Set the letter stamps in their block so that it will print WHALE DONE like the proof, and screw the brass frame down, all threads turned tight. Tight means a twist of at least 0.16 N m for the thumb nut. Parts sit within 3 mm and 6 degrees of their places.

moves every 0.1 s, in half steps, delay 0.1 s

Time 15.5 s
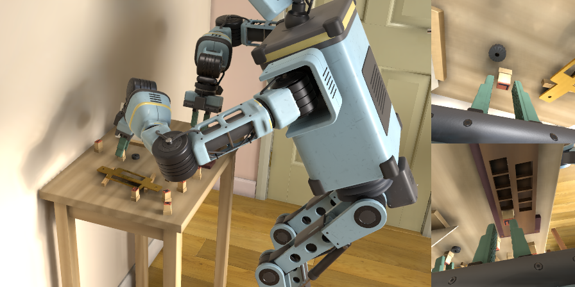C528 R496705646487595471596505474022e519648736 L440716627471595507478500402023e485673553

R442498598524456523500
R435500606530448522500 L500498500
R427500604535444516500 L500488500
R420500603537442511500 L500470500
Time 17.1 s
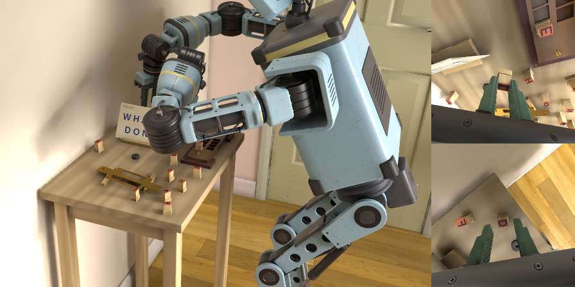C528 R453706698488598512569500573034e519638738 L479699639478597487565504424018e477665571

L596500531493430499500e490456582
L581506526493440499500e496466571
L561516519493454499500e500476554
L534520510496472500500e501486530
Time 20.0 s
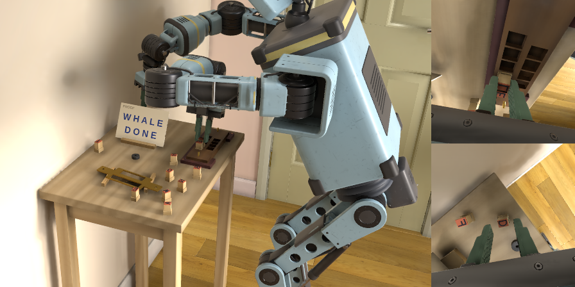C528 R453706698487598512569500573034e519638737 L500713646491595471595499468018e474646593

hold
hold
L500504500499502498510
L500498500499502498504
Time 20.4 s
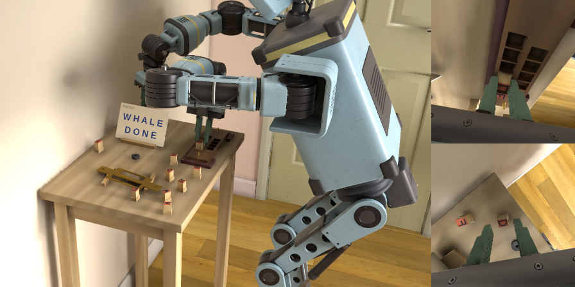C528 R453706698487598512569500573034e519637737 L500713646491595470595499468018e474646593

L500488500
L499472498
L497464493
L494462481
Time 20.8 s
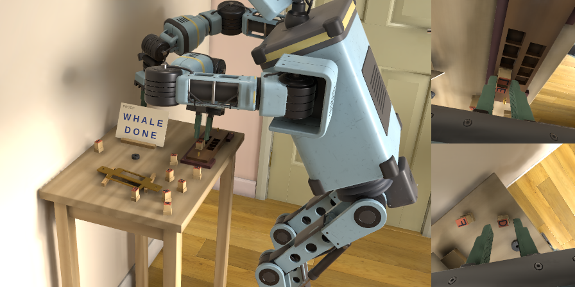C528 R453706698487598512569500573034e519638737 L499709646491595470594499467022e474645593

L488476453
L479490425500500500512
L471498400
L468500388500498500500e512490373
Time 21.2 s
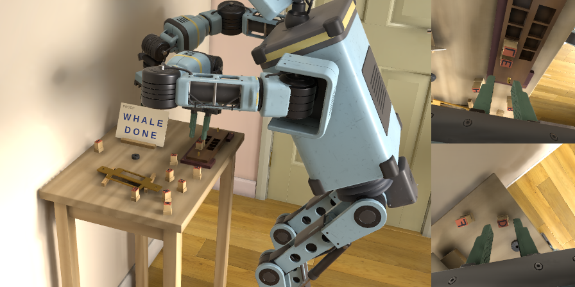C528 R453706698487598512569500573034e519637737 L496705634491595470594499467033e473641582

L465502380503496501500e526490360
L467500384506492504500e541490354
L468500388514476509500e561490351
L472500397527460513500e586496343
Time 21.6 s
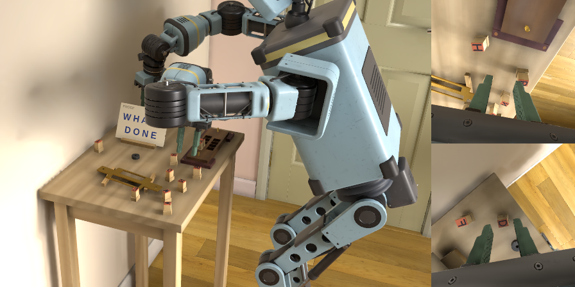C528 R452706698487598512569500573034e519638738 L489705609490596474596502472034e479639552

L475502405533448513500
L474500409537442511500
L473498412540440510500
L474502413546434507500
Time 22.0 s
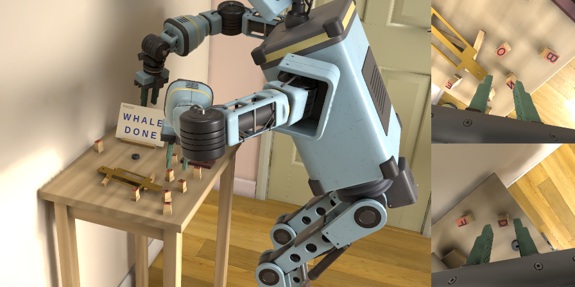C528 R452706698487598512569500573034e519638738 L483705588488599495598513514034e501641520

L477504421549430504500
L484508444540442499500
L489512468529460497500
L493510488514480499500
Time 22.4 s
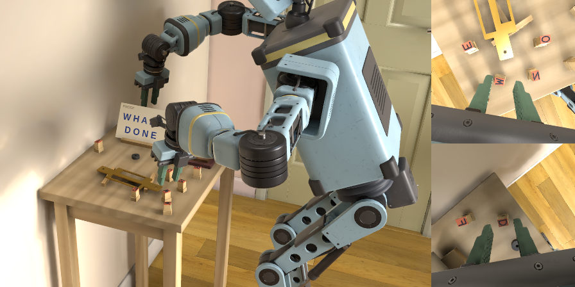C528 R453705698487598512569500573034e519638738 L479706574483597520581502558034e532644502

hold
hold
hold
L503508501
L503516501500502500500
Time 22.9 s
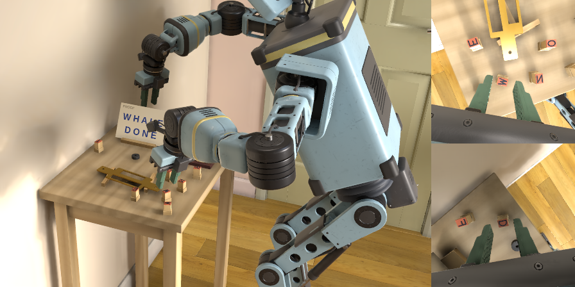C528 R453706698487598512569500573034e519638738 L479707573482596522578500563034e536644501

L501528502
L500536500500502500500
L500534500
L500522500500500500488
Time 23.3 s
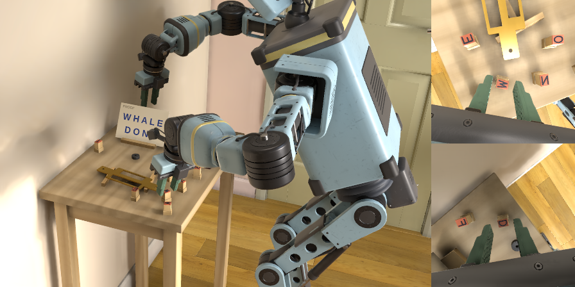C528 R453706698487598512569500573034e519638737 L479714573482596523579500562034e535644501

L500510500
hold
hold
L500500500500502500491
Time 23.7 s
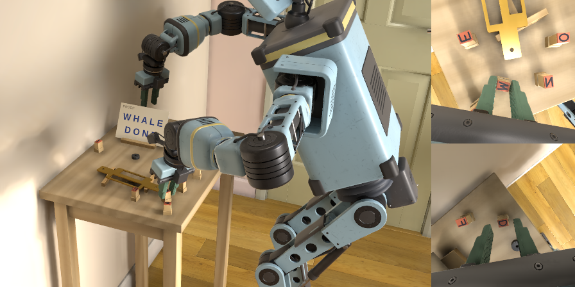C528 R453706698487598512569500573034e519638737 L479716573482596523579500562022e534644501

hold
L500500500500500500500
hold
L500496500500500500494
L500484500
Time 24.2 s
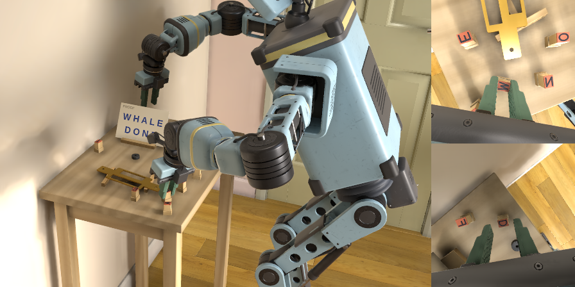C528 R453706698487598512569500573034e519638737 L479716573483596523579500561018e534644501

L500466500
L501442502
L504426511500506500500
L512438536497522499500
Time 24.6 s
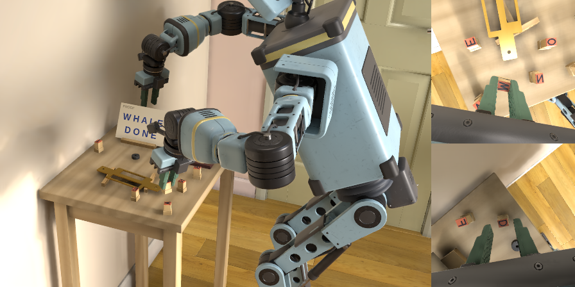C528 R453706698487598512569500573034e519638737 L479706574482596523579500561018e536644501

L520464565496540500500
L527484599496558500500
L536496621497572499500e379488553
L539500631499578498500e370480573
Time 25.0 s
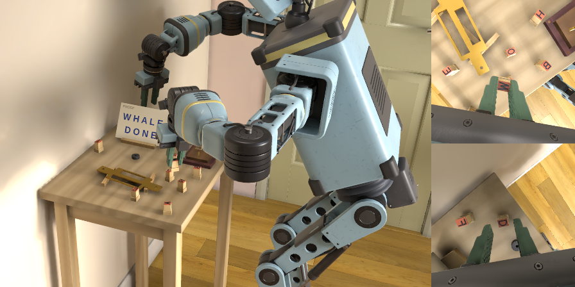C528 R453706698487598512569500573034e519638737 L484699590491596525595501531018e524643505

L539500629500576500500
L541500630504568499500
L540500633506554498500
L540500633504532500500e403490625
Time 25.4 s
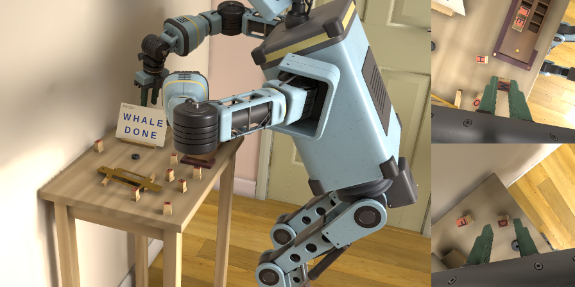C528 R452706698487598512569500573034e519638737 L492699618506596527598500478018e497639524

L540500633502514499500e416488635
L539498631502504499500e433492645
L538498627e450492640
L533502610
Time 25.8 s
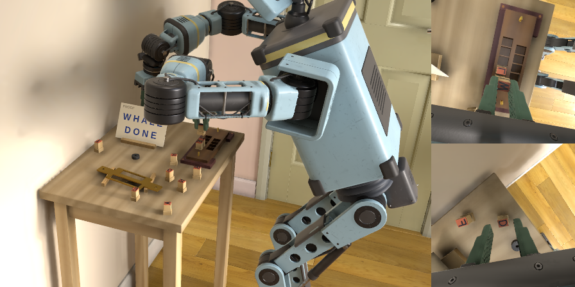C528 R452706698487598512569500573034e519638737 L501699646510596527594500467018e478638554

L526508587
L514526551
L504540520
L500540506
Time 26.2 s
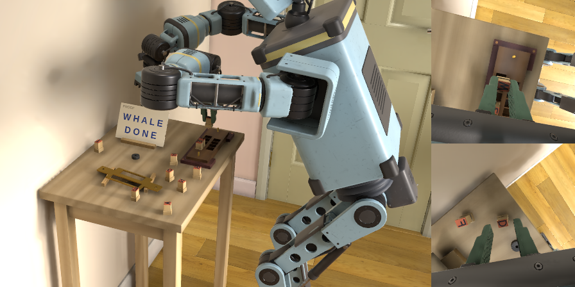C528 R453706698487598512569500573034e519638737 L505703662509596527595500468018e474639575

L499528503
L500516500
hold
hold
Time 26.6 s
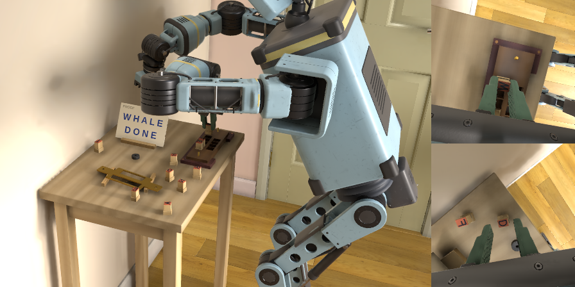C528 R453706698487598512569500573034e519638737 L505708663509596527595500468018e473643576

hold
L499502498
L497506497
L497508497
L499510498
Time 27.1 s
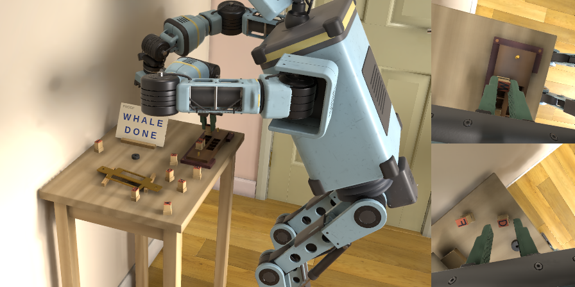C528 R453706698487598512569500573034e519638737 L505709662509596527595500468018e473643576

L499512498
L500512500
L498510501
L498510501
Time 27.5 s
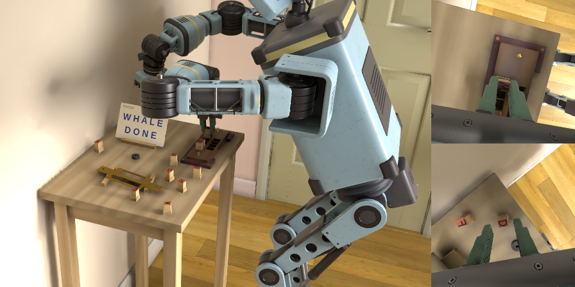C528 R453706698487598512569500573034e519638737 L505712662509596527595500468018e474645576

L498512501
L498512501500500500500
L498508501
hold
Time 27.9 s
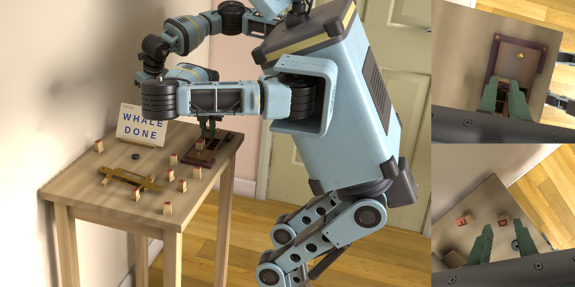C528 R453706698487598512569500573034e519638737 L505714662510596527595499468018e474646576

hold
L498502501500500500510
L498500501500500500504
L500496500
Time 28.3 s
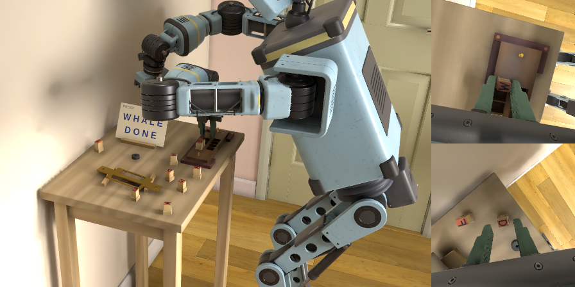C528 R453706698487598512569500573034e519638737 L505714662510596527595499468027e474647576

L500482500e499482498
L499470498e499474498
L496460491
L490460480500496500500
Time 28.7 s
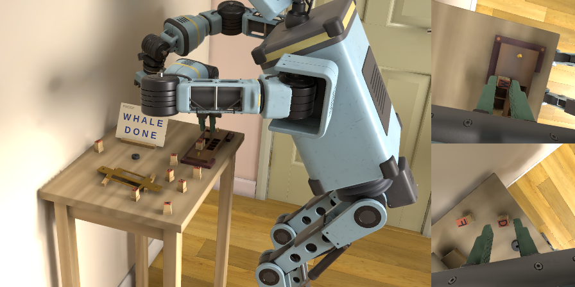C528 R453706698487598512569500573034e519637737 L504710662510596527595499468022e474644575

L471472454500490500500
L451490427500486500512
L439500406500480500500e529498383
L432502394500474500500e542494373
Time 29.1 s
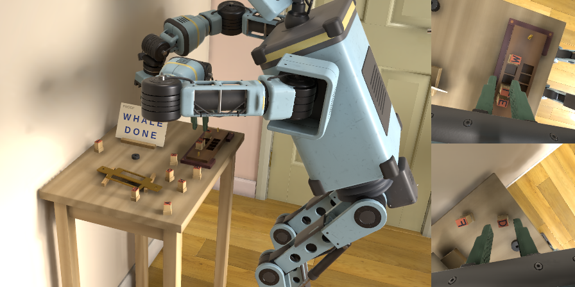C528 R453706698487598512569500573034e519638738 L497705650507596528597500476030e475641563

L432502394503474501500
L438504404502478499500
L454510428500486500500
L469514454498492501500
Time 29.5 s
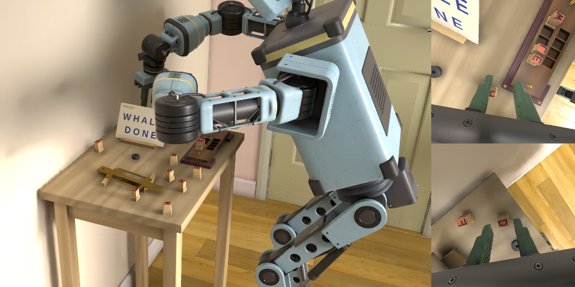C528 R453706698487598512569500573034e519638738 L483705628502595530600500493034e486641537

L486510480
L496504495500498500500
hold
hold
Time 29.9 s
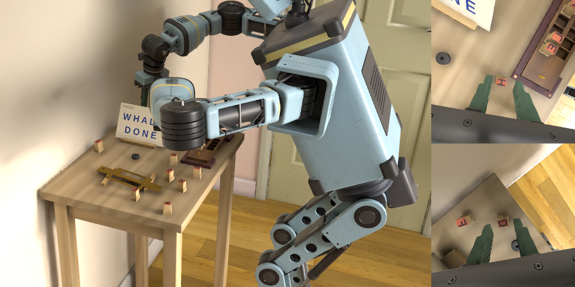C528 R453706698487598512569500573034e519638738 L480707624501595530600500496034e490642532

L498508501500502500500
L497516499
L497528499
L499536498e498510505
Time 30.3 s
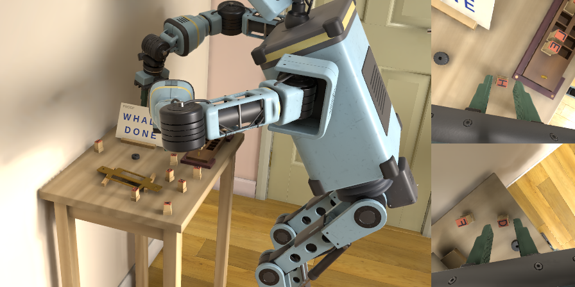C528 R453706698487598512569500573034e519638737 L480710624502595530600500495034e490643532

L500532500500502500500e497506503
L500522500500502500488
hold
hold
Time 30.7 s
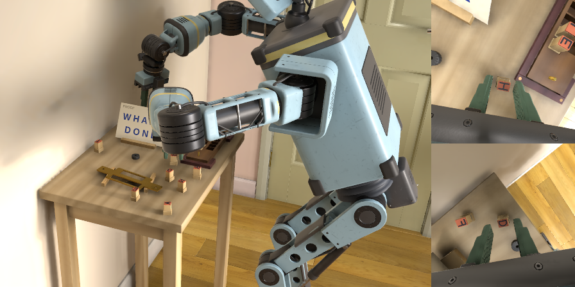C528 R453706698487598512569500573034e519638737 L480716624502595530600500494027e489645533

L500500500
L500500500500498500491
hold
L500500500500500500500
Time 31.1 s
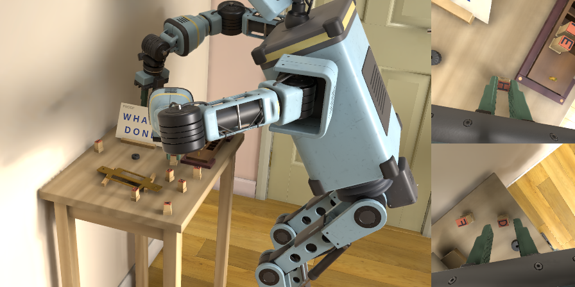C528 R453706698487598512569500573034e519638737 L480716624502595530600500495018e489645533

hold
L500498500500500500494
L500486500
L500470500
L500446500
L504430505500502500500
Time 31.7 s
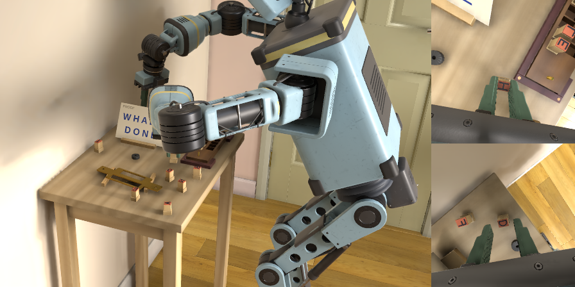C528 R452706698487598512569500573034e519638737 L480713624502595530600500495018e489644532

L518436523500506500500
L532458543500510500500e475474540
L547478569498516501500
L562492590500522500500
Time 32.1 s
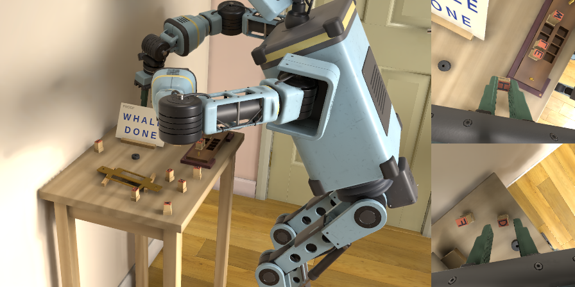C528 R453706698487598512569500573034e519638737 L483700628503595530600500491018e487639536

L570500599500524500500
L569502597500524500500e457494614
L558506580502520499500e471496595
L540514557502514499500
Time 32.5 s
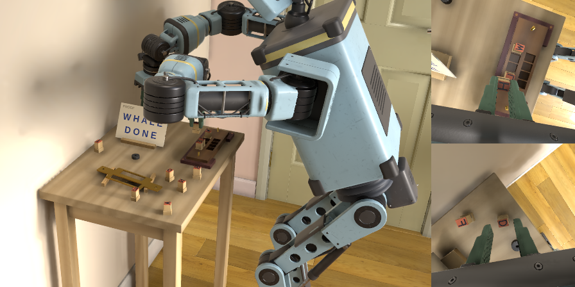C528 R452706698487598512569500573034e519638737 L497699649507596528596500474018e477637558

L522530532
L509540512
L503538501
L500526500
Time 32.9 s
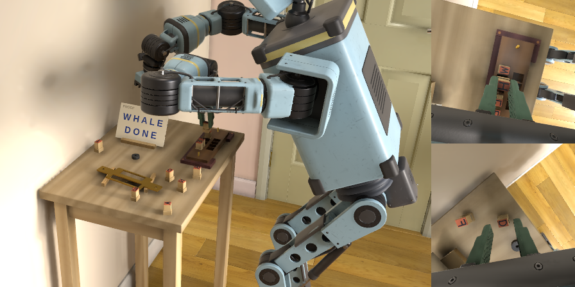C528 R453706698487598512569500573034e519637737 L503705657510595529595500468018e474640569

L498514501
hold
hold
hold
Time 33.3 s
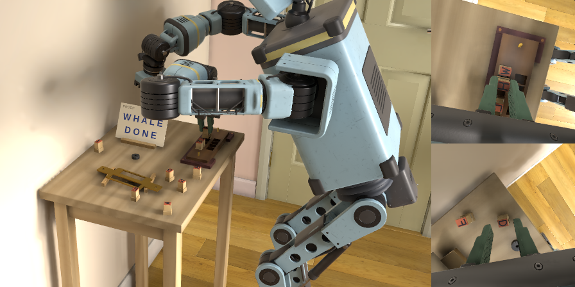C528 R453706698487598512569500573034e519637737 L503708657509595529595500468018e474643569

L502502499
L502506499
L502508499499500498500
L500510500
L500510500
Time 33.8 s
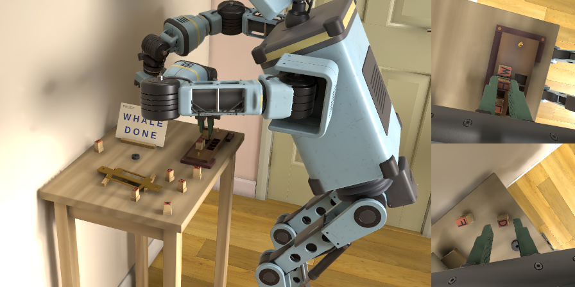C528 R453706698487598512569500573034e519637737 L503710657510595529595500468018e474643569

L500510500
L498510501
L497512499
L497510499
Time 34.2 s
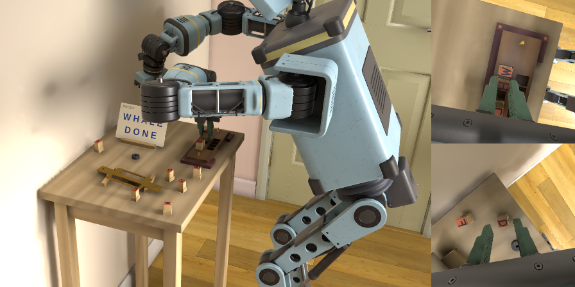C528 R453706698487598512569500573034e519637737 L503712657510595528595499468018e474645569

L498510501
L498508501
hold
hold
R498508501 L498502501500500500510
